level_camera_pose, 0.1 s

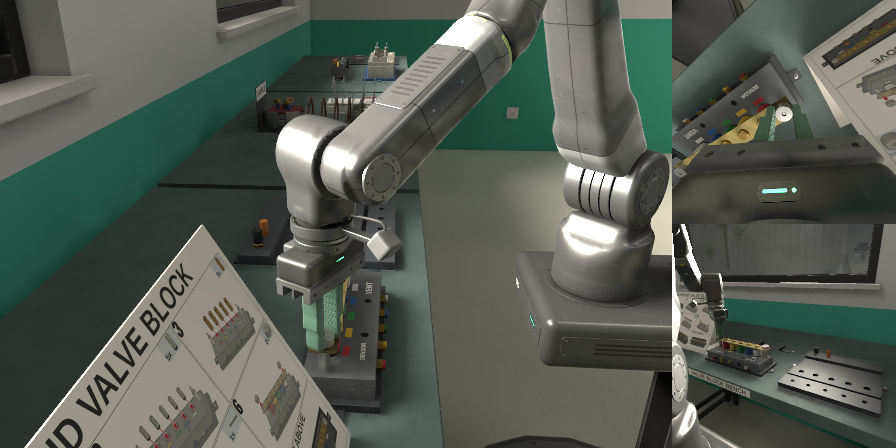R -18 398 593, 0 100 0, -56 0 -83, 24. Base. Camera 1316, 0 40 92, 100 1 0
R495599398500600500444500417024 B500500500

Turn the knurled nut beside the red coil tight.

R495599398499600500412500452000
